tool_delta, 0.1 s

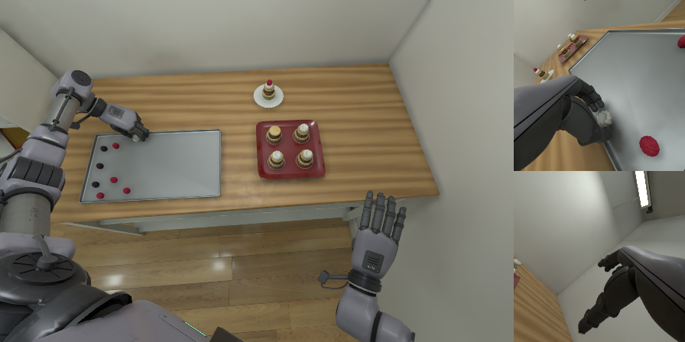R 272 521 91, 44 43 79, -7 -86 51, 96, tips 15 -12 123, 26 105 124, 5 106 125, -16 106 122, -40 102 103. L -455 703 413, 0 100 -1, -99 0 15, 38, tips 15 -20 124, 23 -73 125, 5 -74 125, -11 -40 66, -27 -38 59. Base. Camera 1524, 0 93 36, 100 0 0

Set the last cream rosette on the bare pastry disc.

R500500500500500500500i500500500m500500500r500500500 L500501502500500500494t500498500i500504500m500504500r500500500l500500500 B500500500
